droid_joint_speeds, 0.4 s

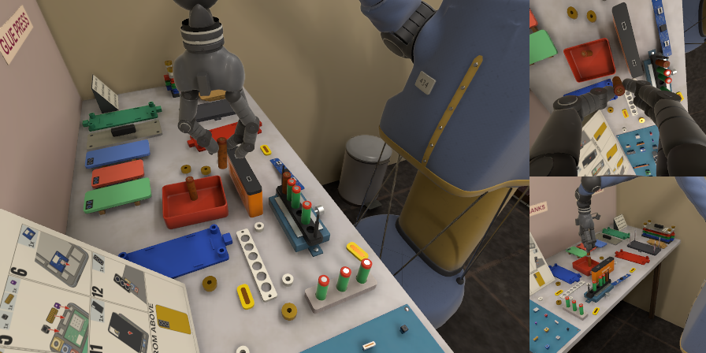R joints 134 10 -119 92 -69 43 12, 754 55 202, -1 0 -100, -92 40 1, 20, tips 0 -15 176, 15 16 179, -15 39 178. Torso joints 490. Camera 842 524 530, -26 -70 -66, -93 37 -2

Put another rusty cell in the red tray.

[-0.16, 0.03, -0.21, -0.19, 0.08, -0.09, -0.24, 0.97, 0.000, 0.000, 0.000, 0.000, 0.000, 0.000, 0.000, 0.000, 0.000, 0.002]
